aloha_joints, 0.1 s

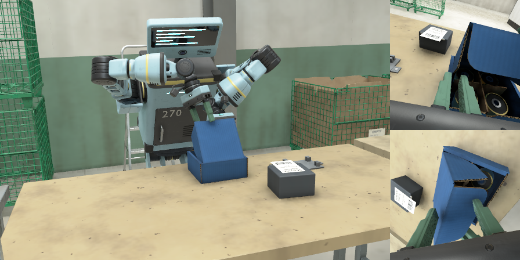R joints 142 26 -99 101 -87 69 135, 550 -39 199, 37 22 -90, -77 -47 -43, 58. L joints 146 14 -129 134 -154 91 134, 510 75 131, 95 -3 -32, -3 -100 -1, 13. Torso joints 385. Base. Camera 1850 -494 501, -93 30 -24, 31 95 -3
[2.548, 0.240, -2.259, 2.339, -2.691, 1.595, 2.340, 0.12, 2.484, 0.450, -1.727, 1.757, -1.511, 1.211, 2.362, 0.53, 0.385, 0.000, 0.000, 0.000]

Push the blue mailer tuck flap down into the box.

[2.562, 0.296, -2.246, 2.349, -2.635, 1.554, 2.311, 0.15, 2.476, 0.465, -1.754, 1.840, -1.594, 1.177, 2.441, 0.53, 0.385, 0.000, 0.000, 0.000]
